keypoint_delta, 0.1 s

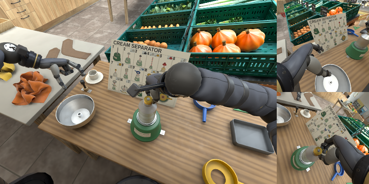R 51 387 292, 0 100 1, -25 -1 97, 11, tips 15 31 123, 24 62 125, 6 52 120, -10 43 56, -22 42 51. L -292 414 414, 48 81 -33, -57 1 -82, 84, tips 15 3 124, 24 -97 125, 6 -96 125, -10 -40 66, -21 -40 59. Base. Head 9 50. Camera 1406, 0 77 64, 100 0 0

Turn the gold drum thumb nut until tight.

R494500499497499509502500488t514523491i497481492m500500500r500500500l501499501 L498501500500499500500499500t500500500i500500500m500500500r500500500l500500500 B500500500 E501500
